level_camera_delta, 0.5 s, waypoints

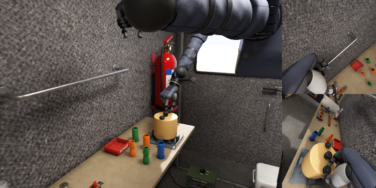R 150 390 1046, 0 100 0, -74 0 -67, 12, tips 16 28 124, 15 66 125, 7 45 63, -10 42 57, -22 41 51. L -29 -9 724, 0 100 0, 81 0 -58, 29, tips 15 -17 125, 15 -77 126, 6 -44 74, -10 -40 66, -21 -39 60. Base. Camera 1305, 0 27 96, 100 2 0

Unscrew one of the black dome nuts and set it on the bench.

R499500500499612499506t500496500i500503500m500500501r500500501l500499500 L501500501500500500501t499500500i500500500m500499500r500500500l501500500 B500500500
